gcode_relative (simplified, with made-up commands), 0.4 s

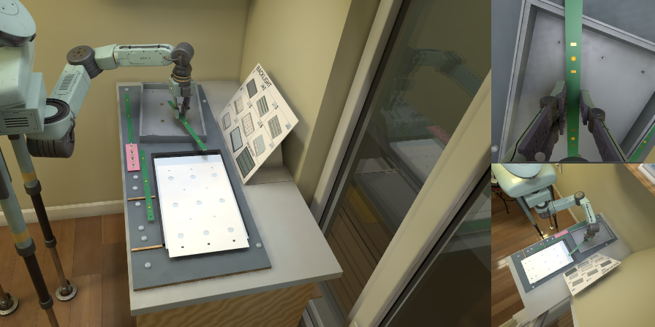R 664 215 81, -1 -1 -100, -98 -19 1, 17. Base. Camera 396 -1060 913, 32 71 -63, 94 -31 13

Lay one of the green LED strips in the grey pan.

G91 G1 X36.6 Y87.3 Z2.3 A0.3 B-0.2 C-9.4 S8.0
